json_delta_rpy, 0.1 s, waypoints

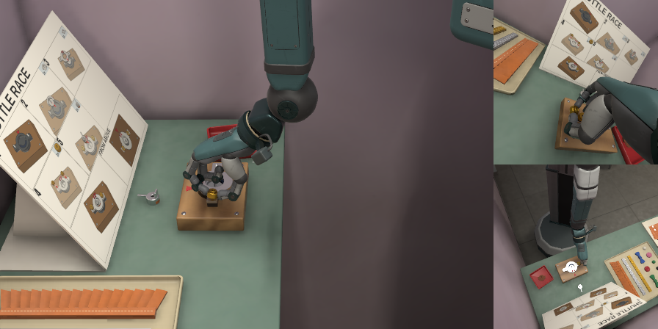R 485 246 72, 0 16 -99, 96 28 5, 6, tips 17 31 106, 18 61 108, 7 44 68. Base. Camera -212 913 861, 54 -59 -60, -75 -65 -4

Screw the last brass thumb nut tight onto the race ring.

{"arm": {"position": {"x": -12.3, "y": 18.8, "z": 0.0}, "rotation": {"roll": 3.1, "pitch": 1.6, "yaw": -1.5}, "grip": 0.05, "thumb": {"thumb_x": -0.4, "thumb_y": 0.5, "thumb_z": -0.3}, "index": {"index_x": 0.9, "index_y": -2.8, "index_z": -1.4}, "middle": {"middle_x": 0.0, "middle_y": 0.0, "middle_z": 0.1}}, "base": {"forward": 0.1, "left": 0.0, "turn_left": 0.0}}
